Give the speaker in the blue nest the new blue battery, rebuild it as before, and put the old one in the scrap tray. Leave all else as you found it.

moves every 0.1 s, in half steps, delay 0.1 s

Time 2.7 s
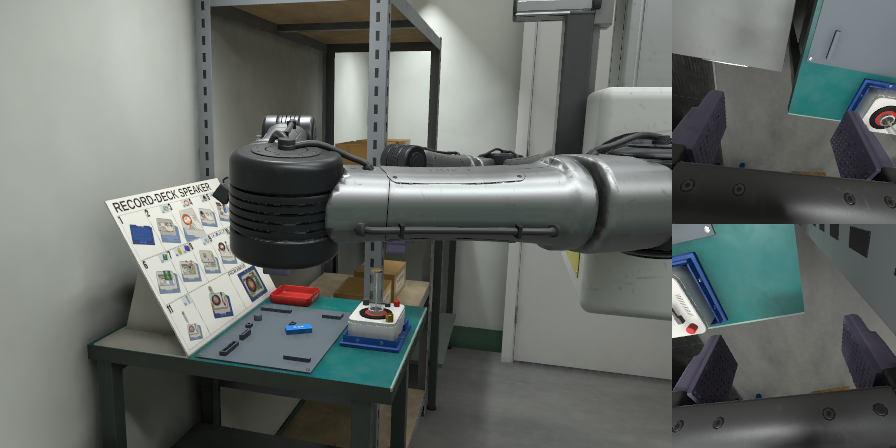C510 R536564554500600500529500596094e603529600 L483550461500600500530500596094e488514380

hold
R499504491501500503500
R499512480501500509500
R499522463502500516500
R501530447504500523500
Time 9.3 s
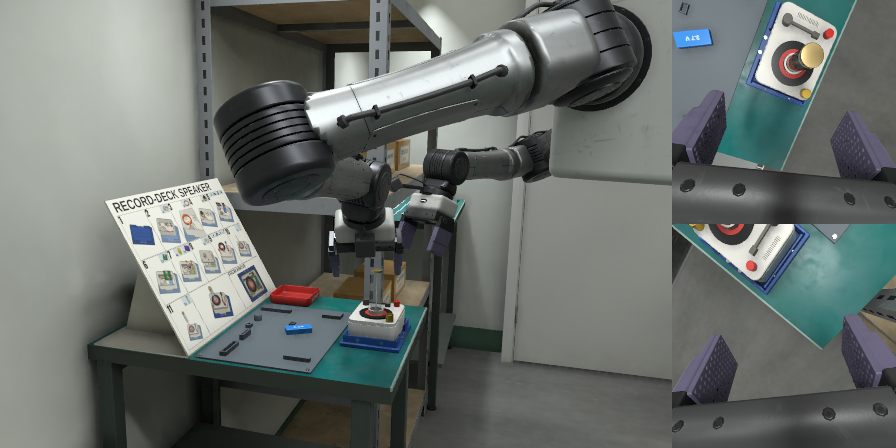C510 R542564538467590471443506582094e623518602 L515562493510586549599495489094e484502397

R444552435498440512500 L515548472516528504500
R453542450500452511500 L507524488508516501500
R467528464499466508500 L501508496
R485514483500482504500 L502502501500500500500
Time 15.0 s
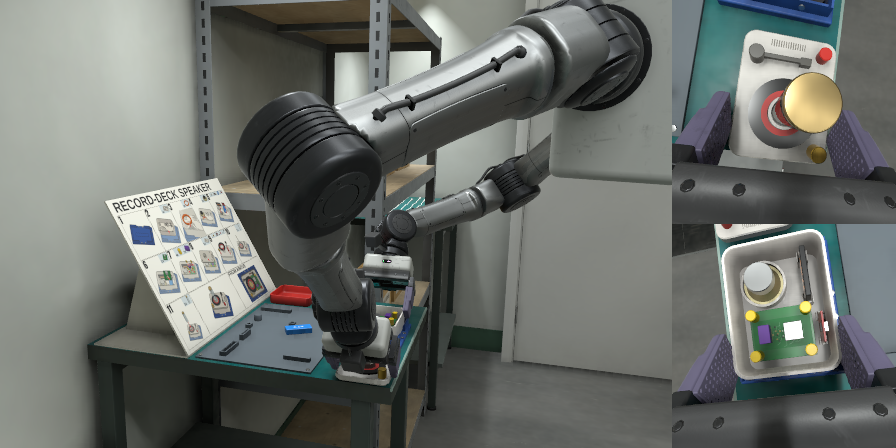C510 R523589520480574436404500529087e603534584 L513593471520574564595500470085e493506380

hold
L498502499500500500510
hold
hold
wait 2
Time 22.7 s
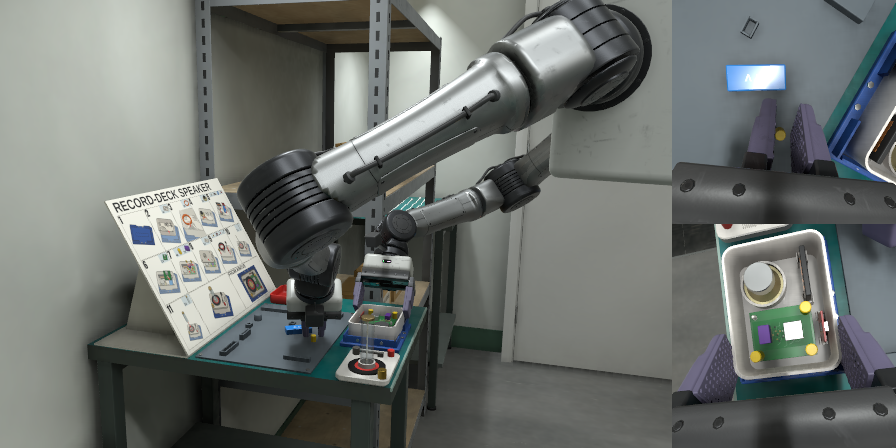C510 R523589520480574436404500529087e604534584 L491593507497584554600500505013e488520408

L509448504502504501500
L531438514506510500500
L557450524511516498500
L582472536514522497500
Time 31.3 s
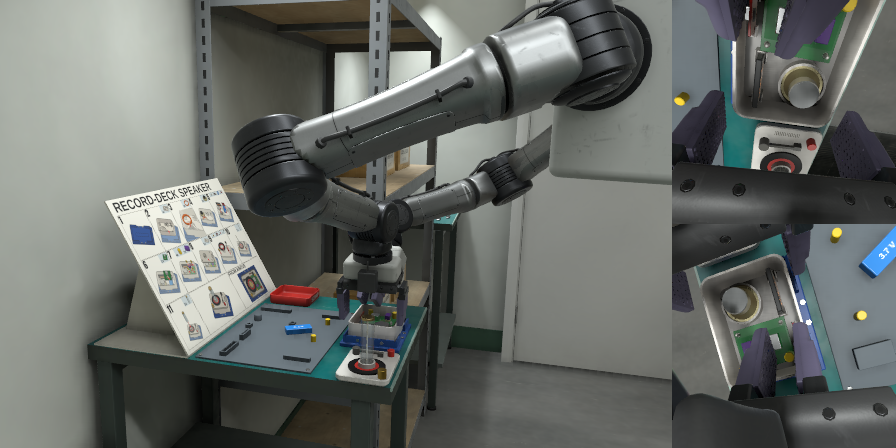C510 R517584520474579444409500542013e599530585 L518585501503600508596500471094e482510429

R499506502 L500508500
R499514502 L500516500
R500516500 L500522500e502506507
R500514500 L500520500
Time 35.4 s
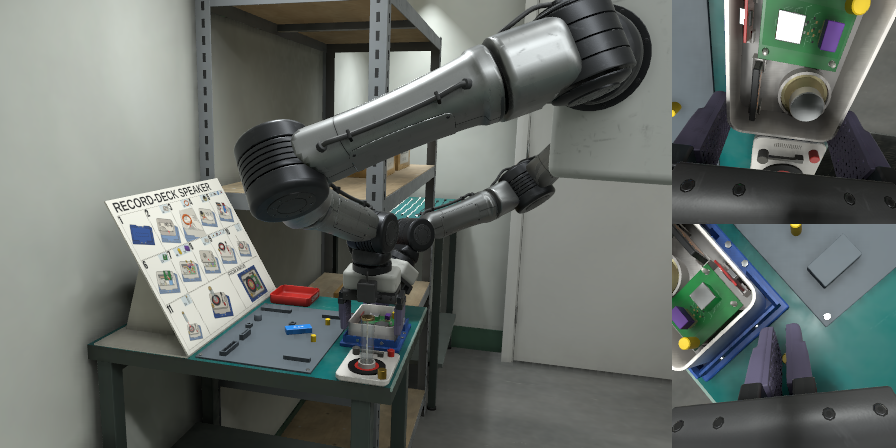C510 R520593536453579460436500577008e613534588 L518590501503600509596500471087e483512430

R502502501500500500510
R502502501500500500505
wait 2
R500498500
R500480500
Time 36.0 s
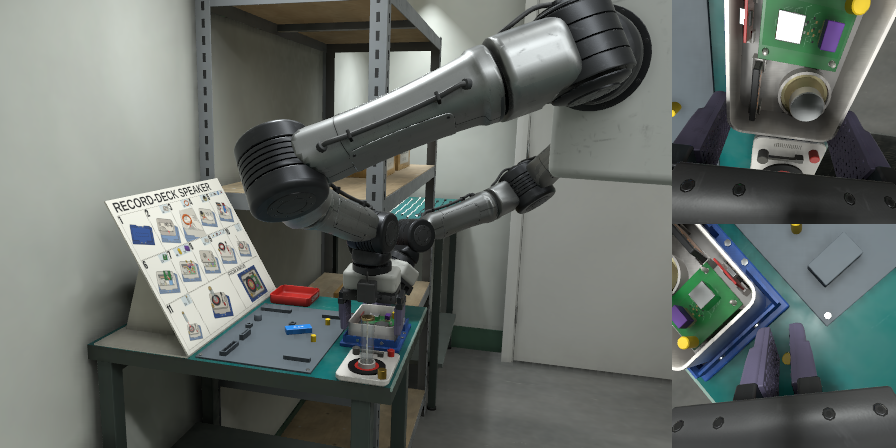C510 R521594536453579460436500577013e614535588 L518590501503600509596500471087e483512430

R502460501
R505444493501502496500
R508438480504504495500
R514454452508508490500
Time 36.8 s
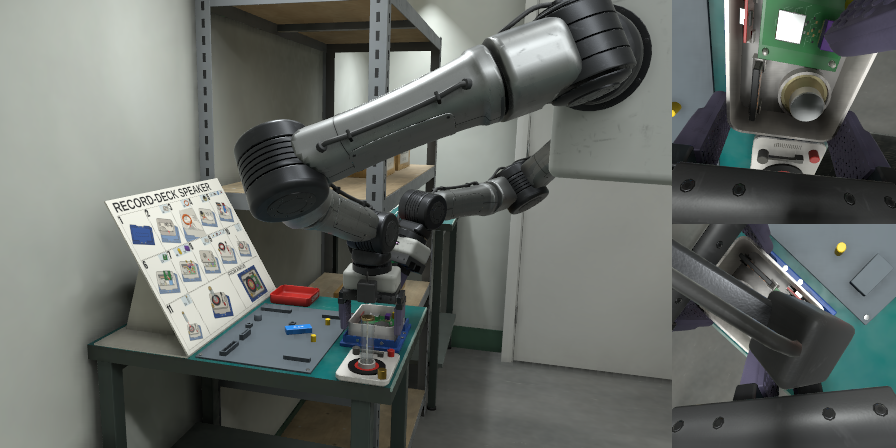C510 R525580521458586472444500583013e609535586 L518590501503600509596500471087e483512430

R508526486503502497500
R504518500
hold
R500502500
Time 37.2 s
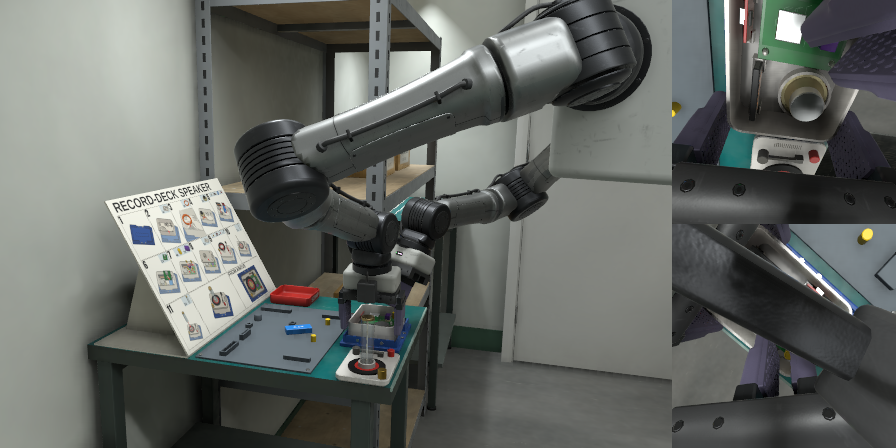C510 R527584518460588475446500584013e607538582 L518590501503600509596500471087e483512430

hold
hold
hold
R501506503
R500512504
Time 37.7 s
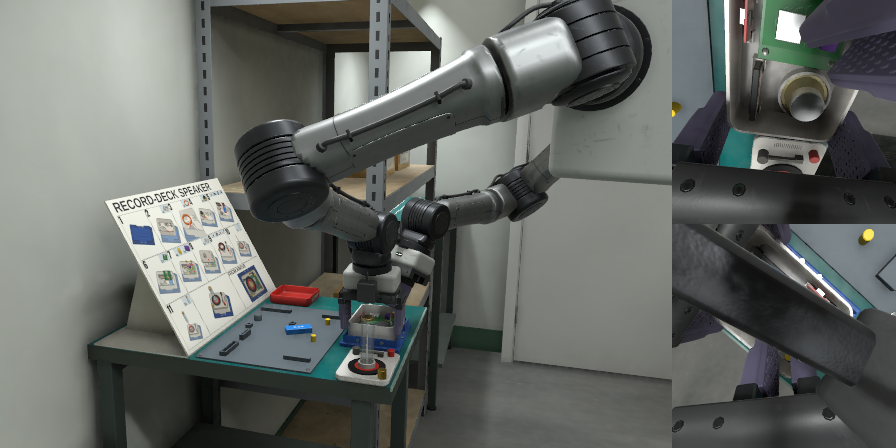C510 R527585518460588474446500584013e607538582 L518590501503600509596500471087e483512430

R500514504
R501512503
R502508501
hold
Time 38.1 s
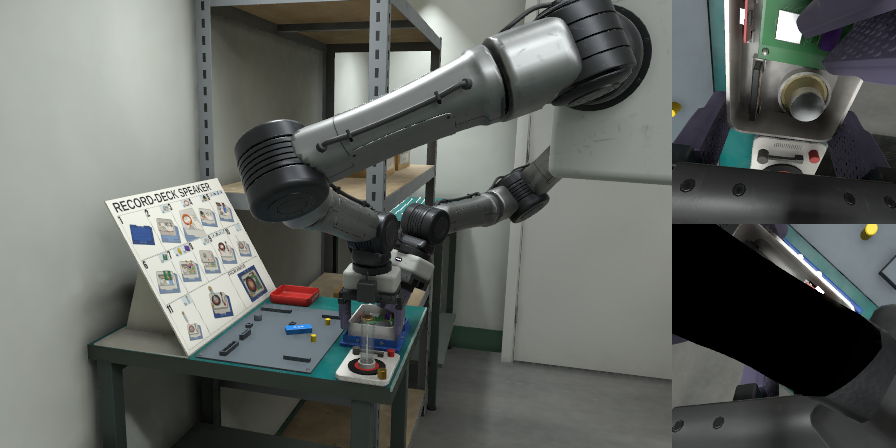C510 R527587518460588474446500584013e608539581 L518590501503600509596500471087e483512430

hold
R502500501500500500487
hold
hold
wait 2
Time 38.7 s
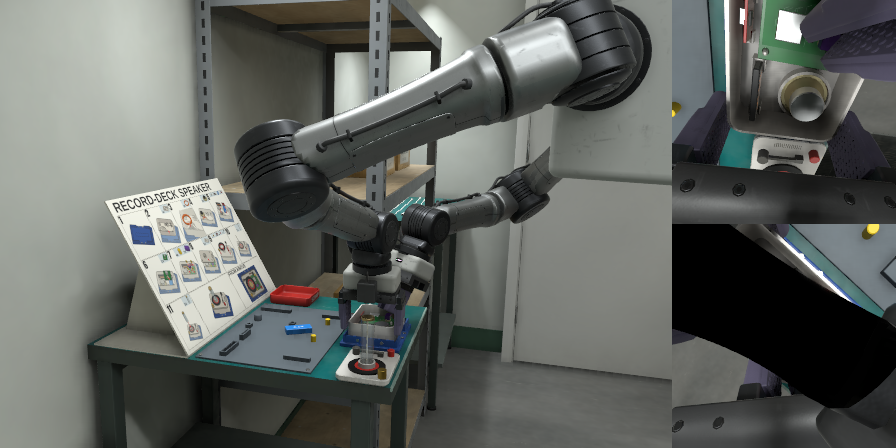C510 R527587518460588474446500584009e608539581 L518590501503600509596500471087e483512430

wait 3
R499494502
R499488502
R501484503
R502488501
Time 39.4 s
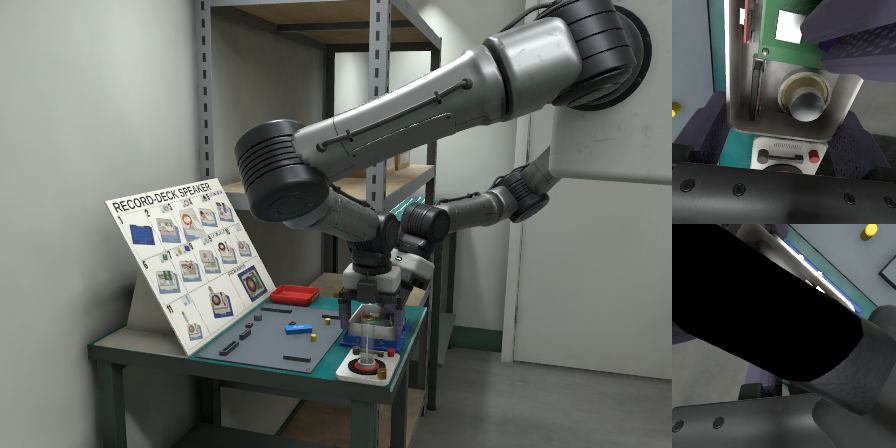C510 R527586518460588474446500584008e608539582 L518590501503600509596500471087e483512430

hold
hold
hold
R501482503e494488510
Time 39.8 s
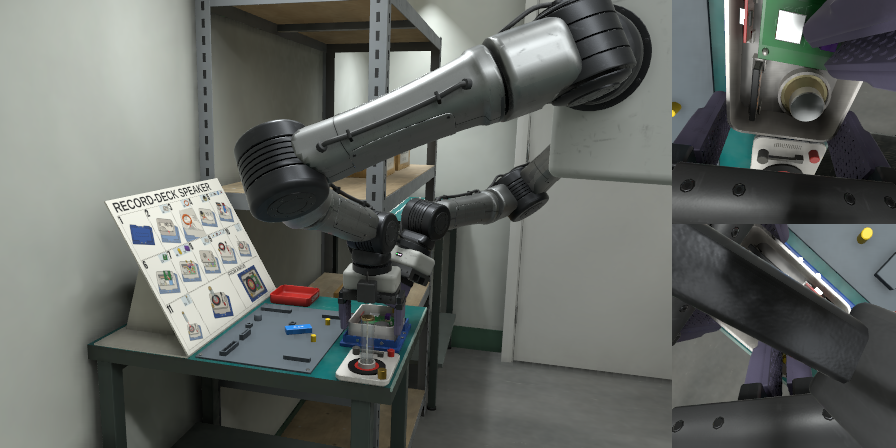C510 R527585518460588474446500584008e608538582 L518590501503600509596500471087e483512430

R504468512
R513476539
R520496564
R521526566
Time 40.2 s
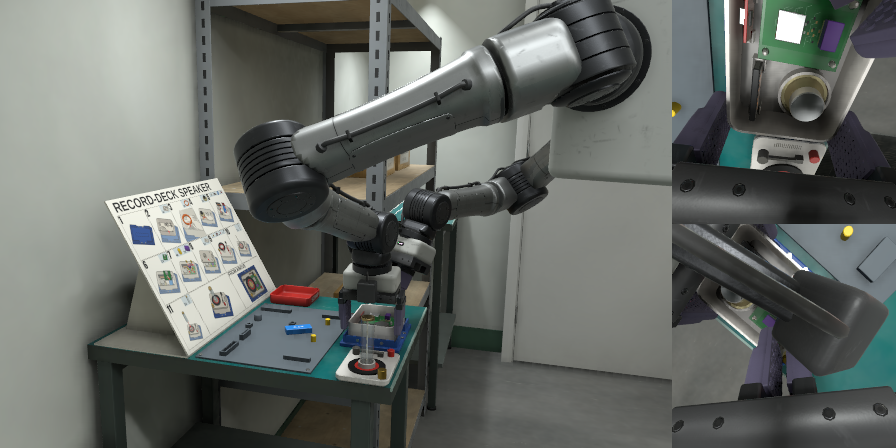C510 R529580526460588475446500584008e611534588 L518590501503600509596500471087e483512430

R519550555
R512558530
R505550510
R500534500
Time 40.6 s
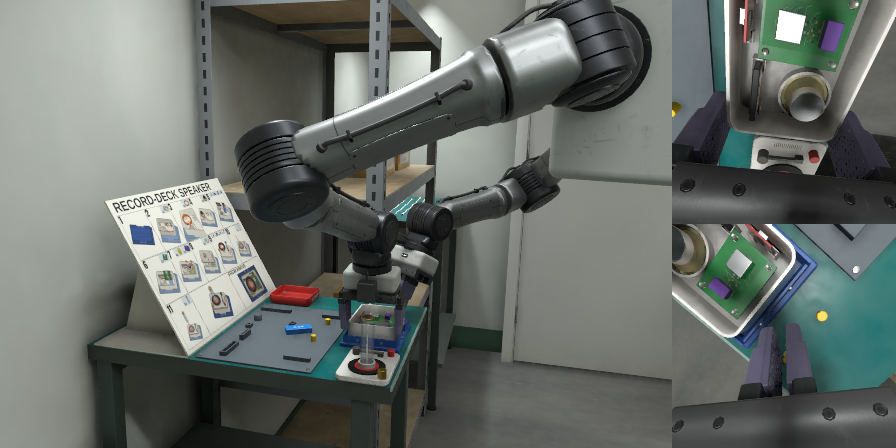C510 R531591533460588474445500584008e617535589 L518590501503600509596500471087e483512430

R502520501
R501508503
hold
hold
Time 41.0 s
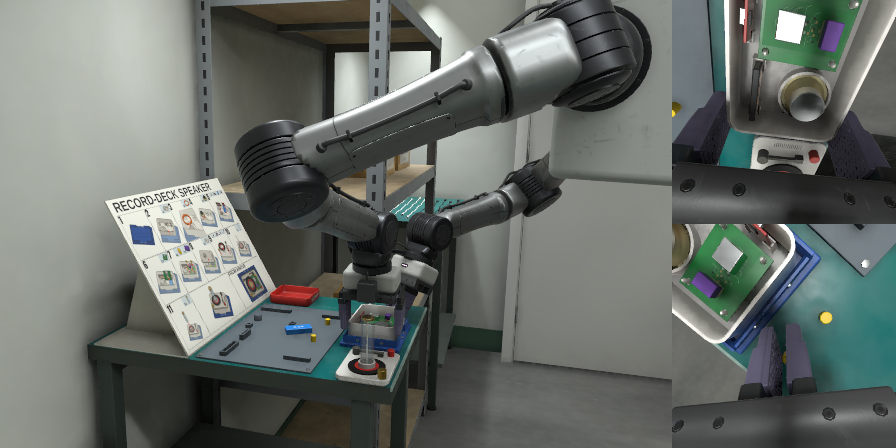C510 R532594533460588474445500584008e617536588 L518590501503600509596500471087e483512430

R500502500 L500506500
R500502500501500498510 L500500500500500500510
R500502500501500498505
R500500500500500500500
hold
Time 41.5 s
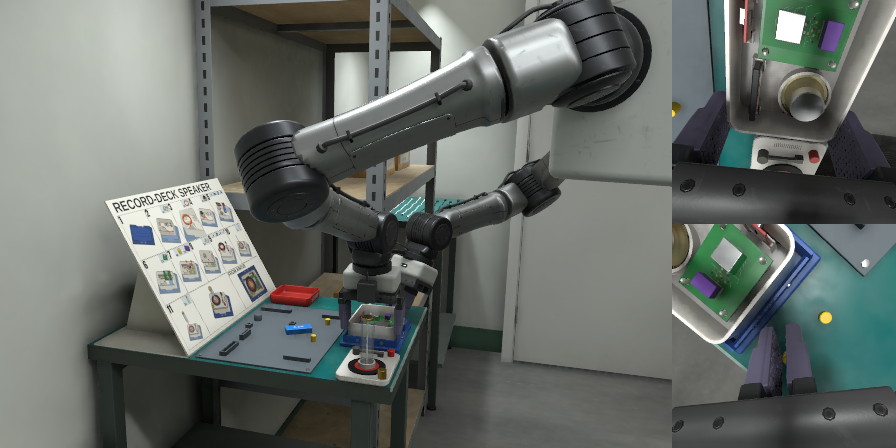C510 R532594533461588475446500584008e617536588 L518590501503600509596500471087e483512430

hold
hold
R500498500 L500496500500498500500
R500478500 L500480500504482501500
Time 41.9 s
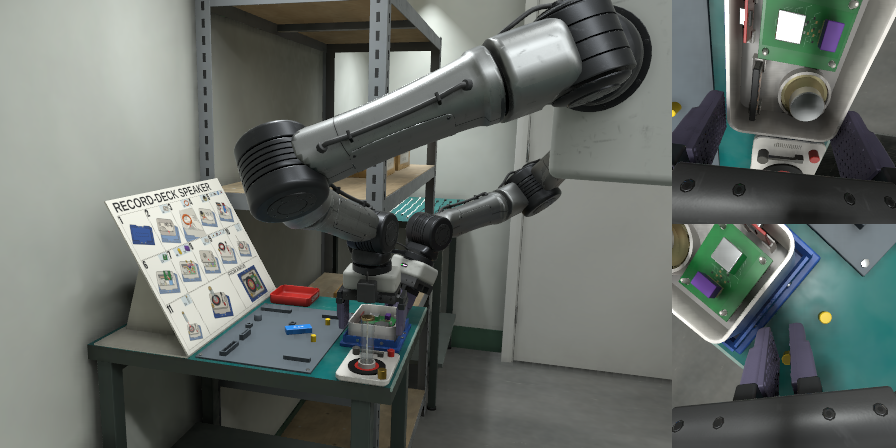C510 R532594533461588474445500584013e617536588 L518590501503600509596500471094e483512430

R498456499501504498500 L497462501509464504500
R493442491502516490500 L497444501515448506500
R488440480503532482508 L494432500520434508500
R481458467503550471500e435504468 L485432488522424509500
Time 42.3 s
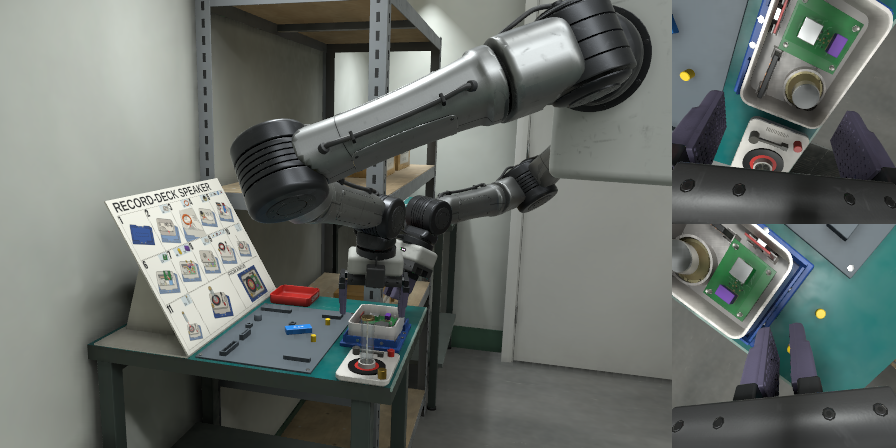C510 R530582531464591480457502590013e613534588 L517578502493598519599505509094e482512423

R477482459504562463500e419512449 L479440472523420507460
R476494456506566462500 L468456455523418507460
R478498457506566462500 L462472442523422507460e513502428
R483512461505558465500 L465482446519436507460
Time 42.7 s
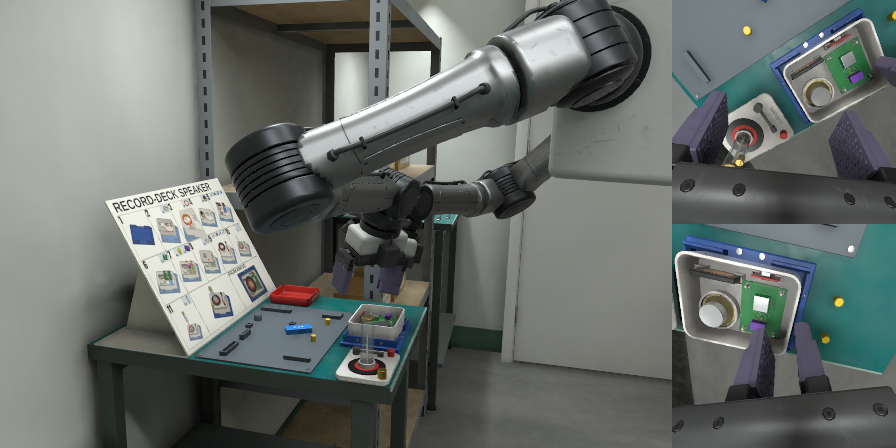C510 R525580522486599496505505600021e595537575 L511567493474593526576503565081e484512410

R485524466505548472500 L473488459513454505460
R492534482503530482500 L486496480507476503460
R498534495501512492500 L498500495502492501463
R502522501
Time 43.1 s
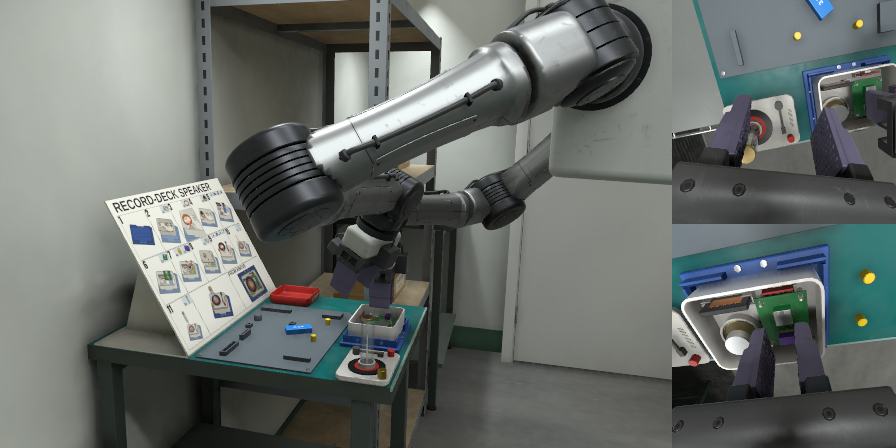C510 R523585517500600500529500596021e589540566 L507566487466591525560500580050e486513403

R500508500
hold
hold
R500508500
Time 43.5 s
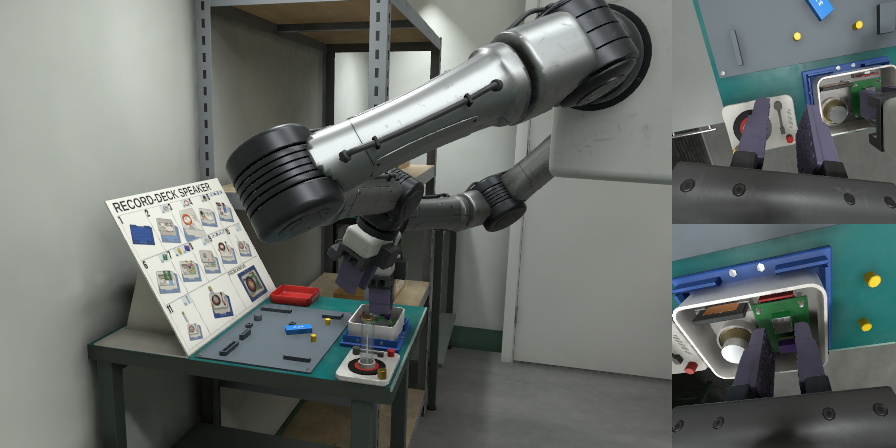C510 R523587517501600500529500596021e589541565 L507566487466591525560500580026e486513404

R501516503
R500520500
R500518500
R500510500
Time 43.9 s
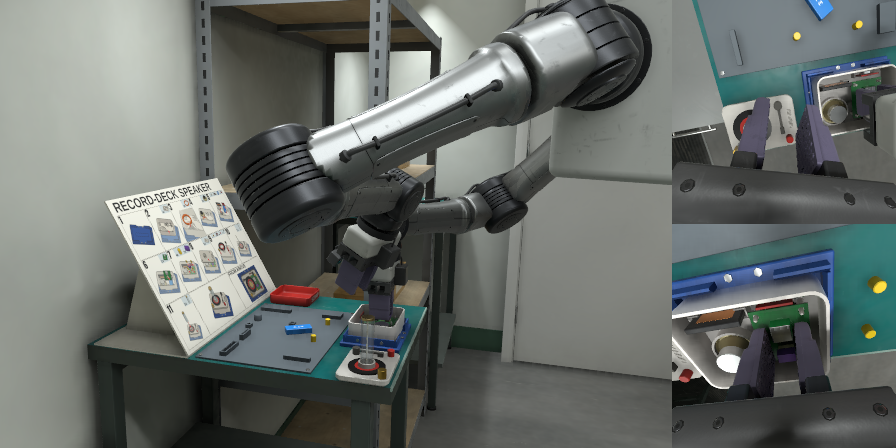C510 R523590517500600500529500596021e590542564 L507566487466591525560500580026e486513404

hold
hold
R500500500500500500489
hold
hold
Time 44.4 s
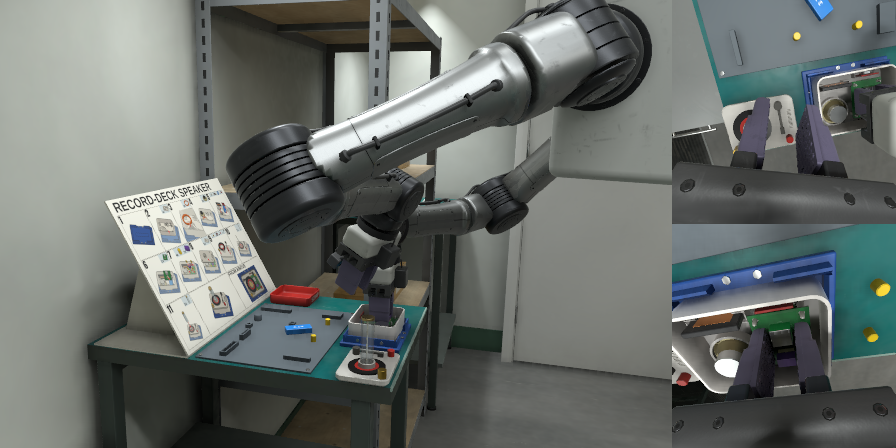C510 R523591517500600500529500596021e590542564 L507566487466591525560500580026e486513404

hold
hold
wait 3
R500484500
R501468503 L501502503
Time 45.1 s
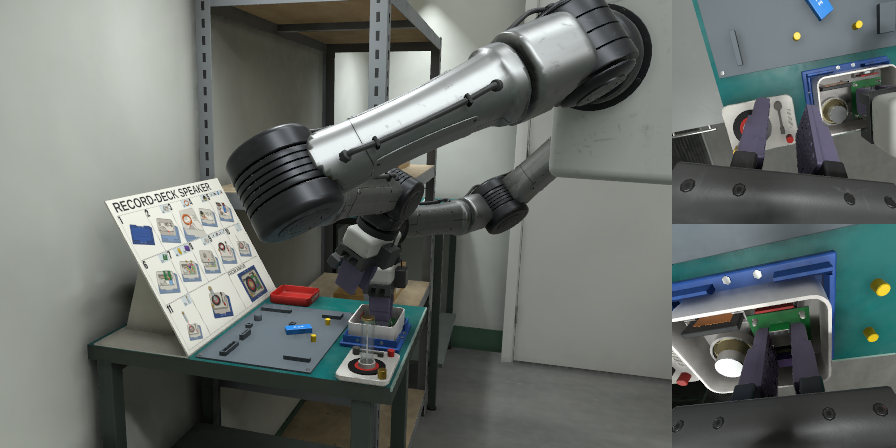C510 R523591517500600500529500596015e590542564 L507566487466591525560500580026e486513404

R508454518 L510508523502494501500
R518452537 L520518547503486503500
R533468569 L533528571502478505500e510554596
R544490590e557484567 L541536587504472506500e521562618
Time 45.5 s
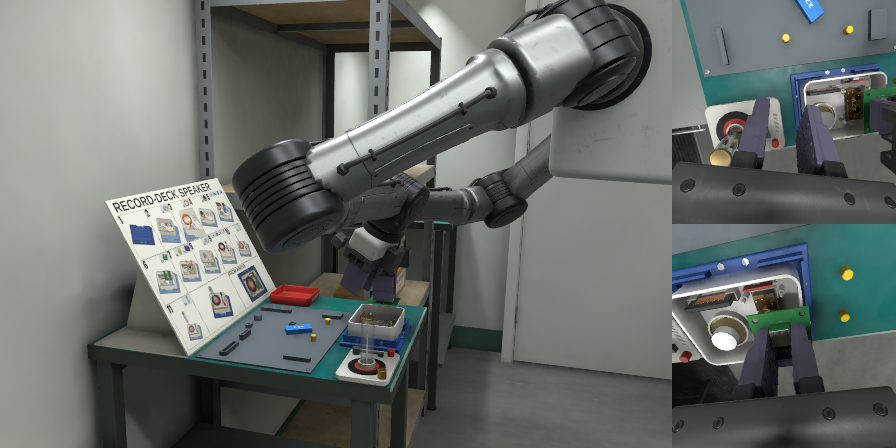C510 R526581523500600500529500596015e592540569 L510569494463590524554500584026e486517410

R550500599e567482569 L545538595504470506500
R547500594e569480561 L542538589503470508500
R537502575 L531542568502476505500
R526502553 L521546545501484503500
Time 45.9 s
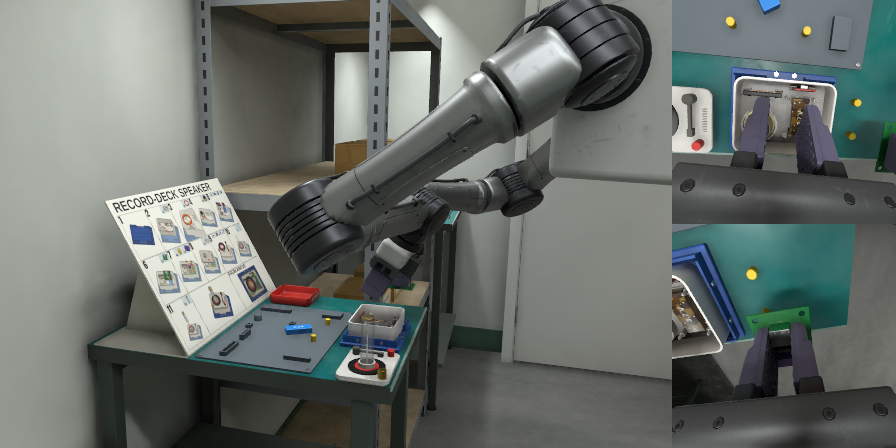C510 R536581544500600500529500596015e605536583 L519577514454587517534500594026e493530436

R511500526 L509546521
R503500508 L504540506
L498524499502500501500
hold
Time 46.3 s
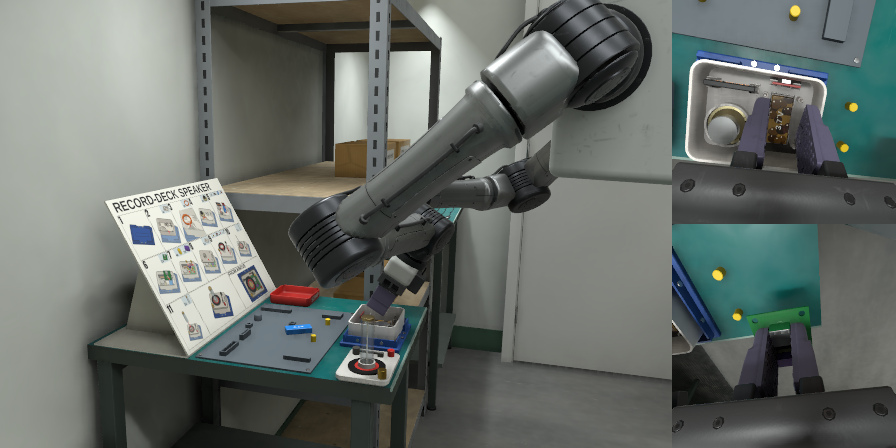C510 R539581549500600500529500596015e611534587 L521586518452587514529500596026e500537443

hold
hold
L500508500
L500518500
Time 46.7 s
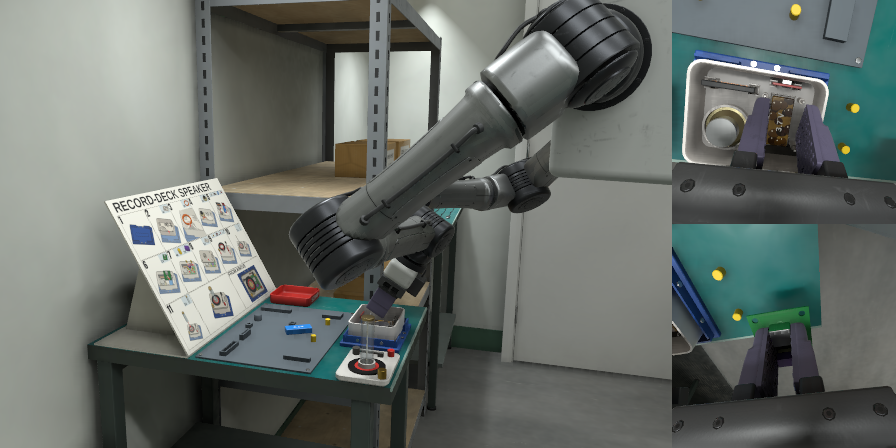C510 R539581549500600500529500596015e611534587 L521587518452587515529500596026e500537442

L502524501
L502520501
L500512500
hold
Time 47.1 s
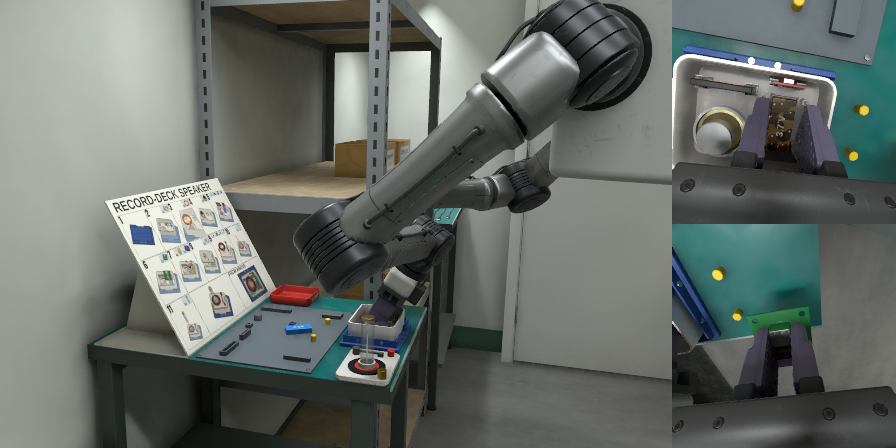C510 R539581549500600500529500596015e611534587 L521591518452587515529500596026e502539442

hold
L500500500500500500490
hold
hold
hold
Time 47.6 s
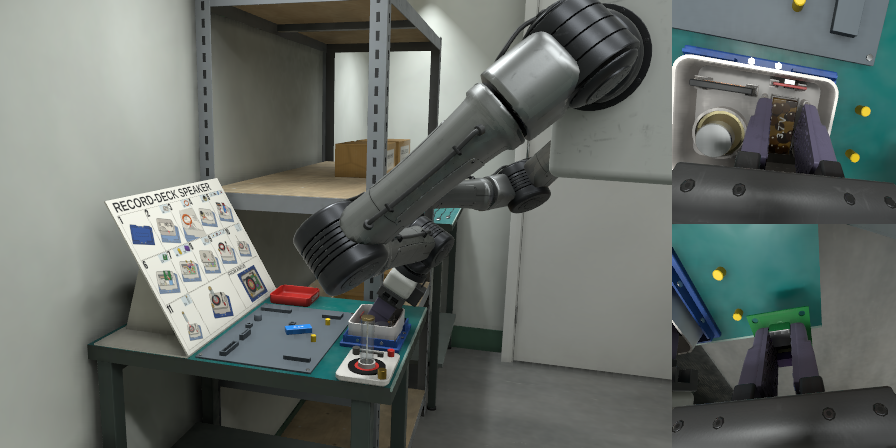C510 R539581549500600500529500596015e611534587 L521591518452587515529500596021e502539442

hold
hold
L500484500e492490505
L500464500e487484506
L498448499e485482505
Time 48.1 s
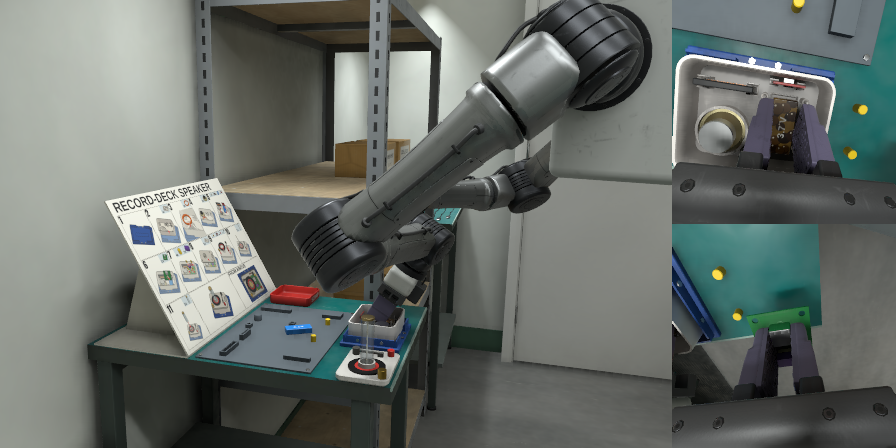C510 R539581549500600500529500596015e611534587 L521589518452587515530500596021e501538442

L492444503500504500500e481478505
L464456520500522500500e470464499
L433474540500538500500e462450494
L415488553500546500500e462446492
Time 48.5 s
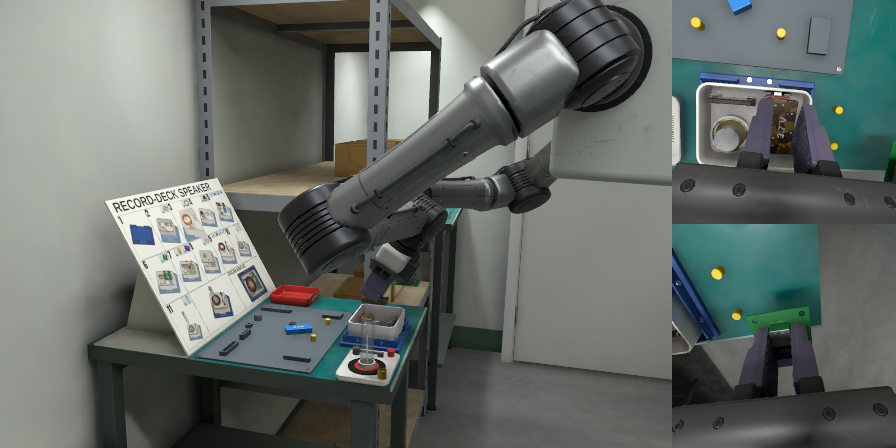C510 R539581549500600500529500596015e611535587 L516579521454587520540500592021e496532443

L416496555500548500500e467452496
L422500562500542500500e477460508
L426502568500534500500e488468525
L435504578502522501500e498478544
